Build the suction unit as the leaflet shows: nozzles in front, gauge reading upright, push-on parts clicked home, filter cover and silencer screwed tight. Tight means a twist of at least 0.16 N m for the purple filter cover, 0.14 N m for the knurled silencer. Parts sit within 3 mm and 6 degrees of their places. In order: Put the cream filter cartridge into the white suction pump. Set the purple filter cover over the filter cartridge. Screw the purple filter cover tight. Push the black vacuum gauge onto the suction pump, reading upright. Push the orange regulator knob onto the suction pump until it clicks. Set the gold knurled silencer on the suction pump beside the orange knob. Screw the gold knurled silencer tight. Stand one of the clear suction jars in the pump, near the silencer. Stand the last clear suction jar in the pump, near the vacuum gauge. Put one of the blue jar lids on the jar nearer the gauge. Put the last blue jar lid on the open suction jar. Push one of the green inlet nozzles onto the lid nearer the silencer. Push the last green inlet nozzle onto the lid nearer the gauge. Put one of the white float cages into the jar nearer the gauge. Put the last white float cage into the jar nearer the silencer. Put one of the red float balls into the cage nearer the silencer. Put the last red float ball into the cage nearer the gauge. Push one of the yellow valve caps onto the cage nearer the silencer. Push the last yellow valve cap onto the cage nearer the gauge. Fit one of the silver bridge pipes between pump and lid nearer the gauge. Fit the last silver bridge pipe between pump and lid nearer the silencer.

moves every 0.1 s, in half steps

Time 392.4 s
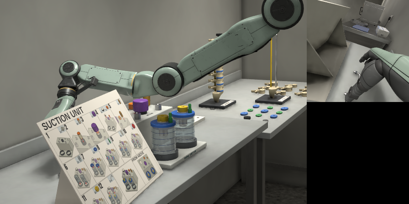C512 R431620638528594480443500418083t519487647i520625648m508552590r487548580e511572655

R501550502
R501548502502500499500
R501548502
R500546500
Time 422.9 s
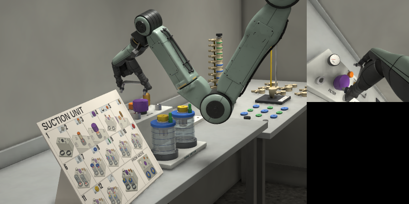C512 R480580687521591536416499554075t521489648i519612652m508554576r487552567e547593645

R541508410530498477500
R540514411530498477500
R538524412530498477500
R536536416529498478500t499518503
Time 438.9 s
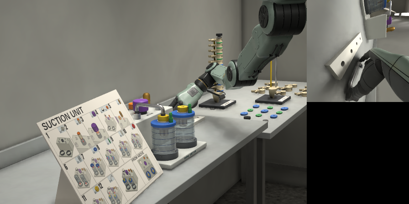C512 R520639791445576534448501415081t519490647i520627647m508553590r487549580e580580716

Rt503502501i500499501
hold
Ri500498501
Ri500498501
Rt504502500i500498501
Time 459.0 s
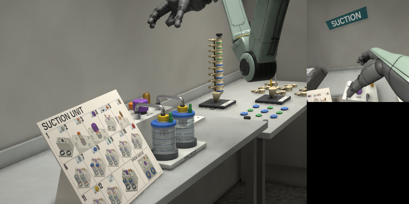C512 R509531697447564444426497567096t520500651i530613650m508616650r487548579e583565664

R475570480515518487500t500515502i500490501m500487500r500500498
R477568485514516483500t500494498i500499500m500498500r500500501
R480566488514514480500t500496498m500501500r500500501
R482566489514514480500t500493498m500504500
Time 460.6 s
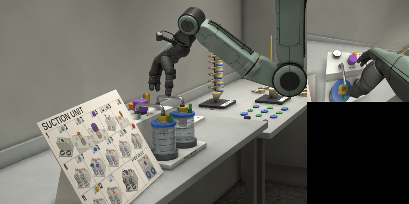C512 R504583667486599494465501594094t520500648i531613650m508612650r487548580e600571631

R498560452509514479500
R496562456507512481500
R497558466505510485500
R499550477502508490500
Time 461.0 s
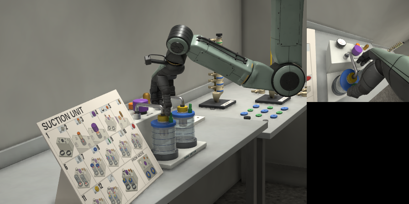C512 R504596658498600501473499596094t520500648i531613650m508612650r487548580e598571632

R500532487500504494500
hold
hold
hold
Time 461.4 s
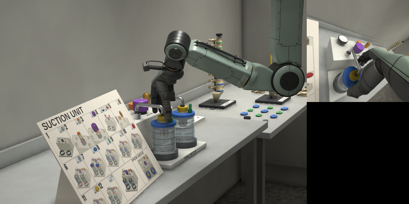C512 R504599657500600501474499597094t520500648i531613650m508612650r487548580e597571632

R500500500
R500502500
R502512499
R502522496497500500500
R500526497
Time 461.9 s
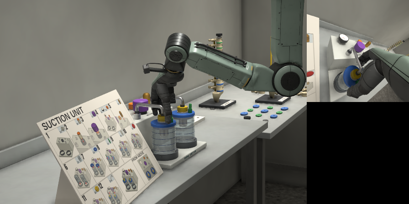C512 R504602657500600500474500597094t520500648i531613650m508612650r487548580e598571632

R500526500
R500522500
R500516500
R500508500
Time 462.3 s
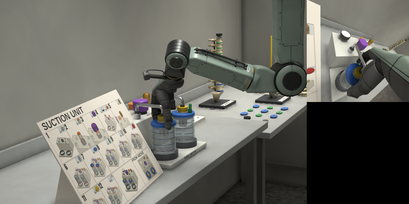C512 R504607657500600499474501597094t520500648i531613650m508612650r487548580e599571632

hold
R500500500
hold
Rt500503500i500497500m500498500
Rt500506500i500494500m500495500
Rt500506500m500495500
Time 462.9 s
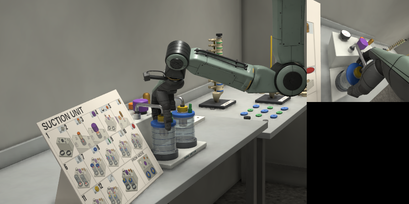C512 R504607657500600499474501597086t520504648i530608650m508609650r487548580e599571632

Rt500506500i500494500m500495500
Rt500506500i500494500m500495500
Rt500505500i500494500m500495500
Rt500506500i500497500m500498500
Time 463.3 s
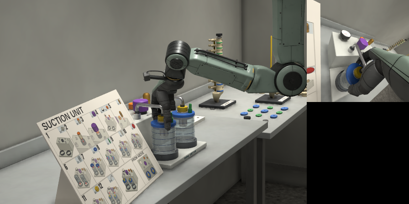C512 R504607657500600499474501597079t520506648i531604650m508605650r487548580e599571632

Rt500516500i500493500m500494499r500500497
Rt501526499i499489500m500489499r500500496
Rt501528498i499487500m500488498
Rt502528497i499485499m500486498r500500496
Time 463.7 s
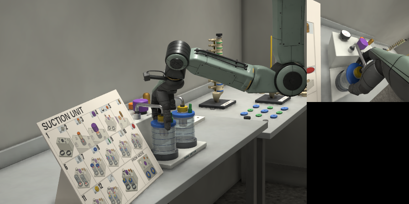C512 R504607657500600499474501597077t519509649i531604650m508605650r487548576e599571632

hold
Rr500500497
R500500500500504500500r500501497
R500500500500508500500
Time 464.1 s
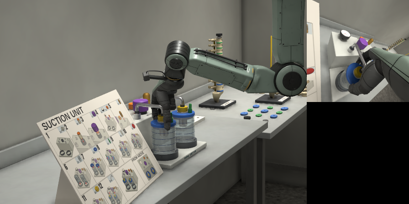C512 R504607657500600499476501597077t520509649i531604650m508605650r487549572e599571632

R500498500500512500500i498486500r500501497
R500498500500514500500
R500500500500506500500r500501497
R500500500500496500500
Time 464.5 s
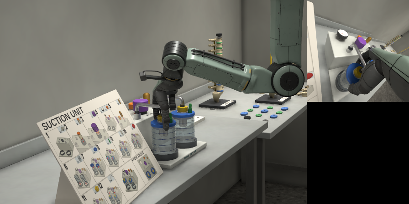C512 R504607657500600499482501598077t520509649i531604650m508605650r486550568e597571632

R501498502500494500500
Rr500501499
R500500500
hold
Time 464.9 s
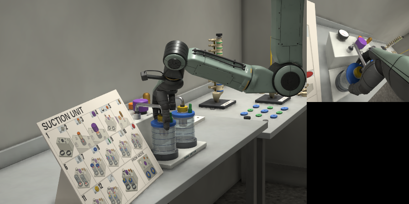C512 R504607657500600499480501598077t520509649i531604650m508605650r486551567e598571632

hold
hold
hold
hold
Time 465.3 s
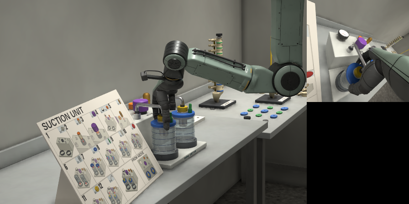C512 R504607657500600499480501598077t520509649i531604650m508605650r486551567e598571632

hold
hold
hold
hold
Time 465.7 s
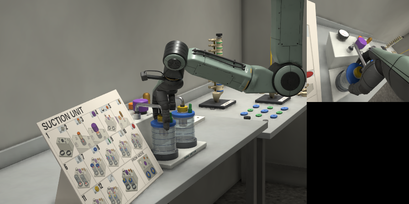C512 R504607657500600499480501598077t520509649i531604650m508605650r486551567e598571632

hold
hold
hold
hold
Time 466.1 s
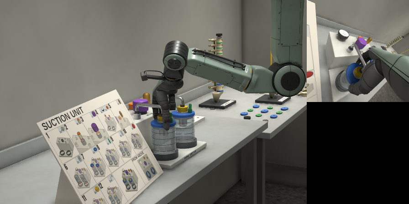C512 R504607657500600499480501598077t520509649i531604650m508605650r486551567e598571632

hold
R499500498
R497500500
hold
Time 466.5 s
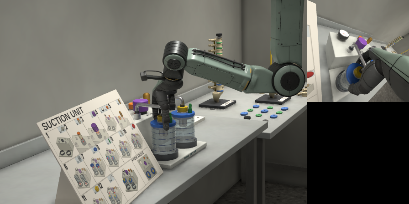C512 R504607657500600499480501598077t520509649i531604650m508605650r486551567e597571632

hold
hold
hold
R499500498
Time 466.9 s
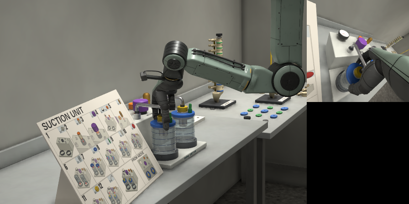C512 R504607657500600499480501598077t520509649i531604650m508605650r486551567e597571632

R500500497
hold
hold
hold
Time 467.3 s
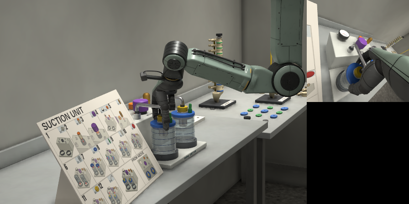C512 R504607656500600499480501598077t520509649i531604650m508605650r486551567e597571632

hold
hold
hold
hold
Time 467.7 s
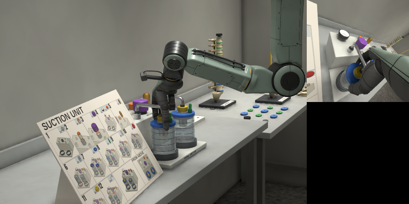C512 R504607656500600499480501598077t520509649i531604650m508605650r486551567e597571632

hold
hold
hold
hold
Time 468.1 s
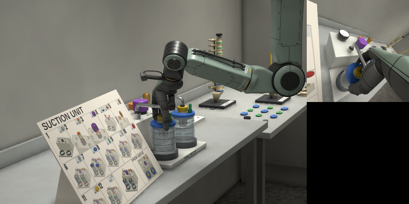C512 R504607656500600499480501598077t520509649i531604650m508605650r486551567e597571632

hold
hold
hold
hold
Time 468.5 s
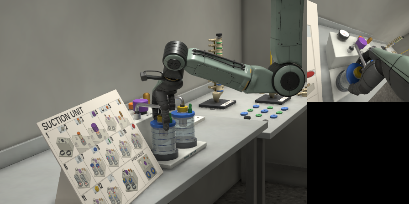C512 R504607656500600499480501598077t520509649i531604650m508605650r486551567e597571632

hold
hold
hold
hold
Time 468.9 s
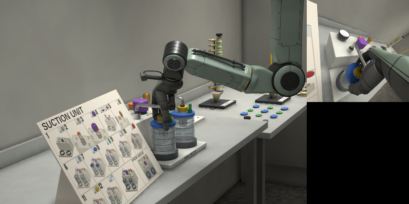C512 R504607656500600499480501598077t520509649i531604650m508605650r486551567e597571632

hold
hold
hold
hold
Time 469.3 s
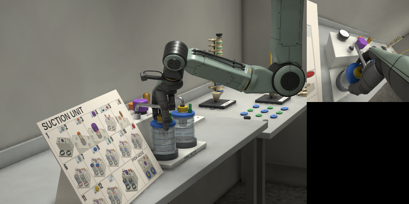C512 R504607656500600499480501598077t520509649i531604650m508605650r486551567e597571632

hold
R500498500t501515499i499492500m500492499
R500496500t500501500i500499500m500499500
Rt500499500i500501500m500501500
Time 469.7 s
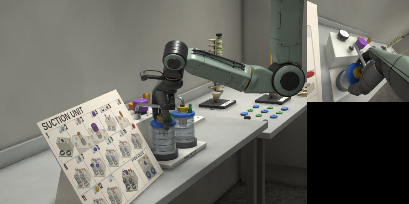C512 R504607656500600499480501598079t520507648i531605650m508606650r486551567e597571632

R500496500
Ri500501500m500501500
R500496500t500500501i500501500m500501500
Rt500496500i500505500m500505500
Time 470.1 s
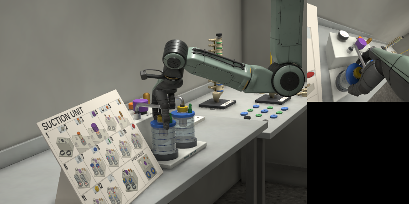C512 R504606656500600499480501598082t520506649i531606650m508607650r486551567e597571632

R500494500t500491500i500508500m500508500r500498505
R500480500t500490500i500510500m500510500r500497508
R500460500t500490500i500510500m500510500r500498509
R500438500t500491499i500510500m500510500r500499507
